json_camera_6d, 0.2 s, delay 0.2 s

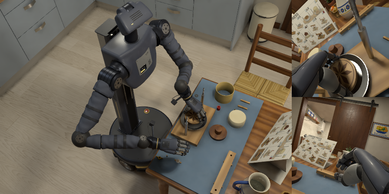R 204 251 1490, 80 25 54, 58 -11 -81, 13, tips 15 33 124, 22 61 125, 4 61 125, -12 62 122, -28 64 109. L 279 117 1705, 4 64 77, -81 -42 40, 96, tips 15 9 124, 21 -102 125, 4 -102 125, -13 -98 122, -27 -93 108. Base. Camera 2295, -8 -60 -79
{"right": {"position": [0.204, 0.251, 1.490], "rotation": [0.146, -0.961, 0.234, 0.581, -0.107, -0.807], "gripper": 0.013, "thumb": [0.015, 0.033, 0.124], "index": [0.022, 0.061, 0.125], "middle": [0.004, 0.061, 0.125], "ring": [-0.012, 0.062, 0.122], "little": [-0.028, 0.064, 0.109]}, "left": {"position": [0.279, 0.117, 1.705], "rotation": [-0.580, 0.644, -0.499, -0.814, -0.424, 0.398], "gripper": 0.096, "thumb": [0.015, 0.009, 0.124], "index": [0.021, -0.102, 0.125], "middle": [0.004, -0.102, 0.125], "ring": [-0.013, -0.098, 0.122], "little": [-0.027, -0.093, 0.108]}, "base": [0.000, 0.000, 0.000]}

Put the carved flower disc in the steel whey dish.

{"right": {"position": [0.204, 0.251, 1.490], "rotation": [0.146, -0.961, 0.233, 0.581, -0.107, -0.807], "gripper": 0.013, "thumb": [0.015, 0.033, 0.124], "index": [0.021, 0.061, 0.125], "middle": [0.004, 0.061, 0.125], "ring": [-0.012, 0.062, 0.122], "little": [-0.028, 0.064, 0.109]}, "left": {"position": [0.282, 0.124, 1.709], "rotation": [-0.580, 0.644, -0.499, -0.813, -0.425, 0.398], "gripper": 0.082, "thumb": [0.014, -0.026, 0.127], "index": [0.019, -0.086, 0.128], "middle": [0.004, -0.087, 0.125], "ring": [-0.013, -0.094, 0.122], "little": [-0.028, -0.096, 0.106]}, "base": [0.000, 0.000, 0.000]}
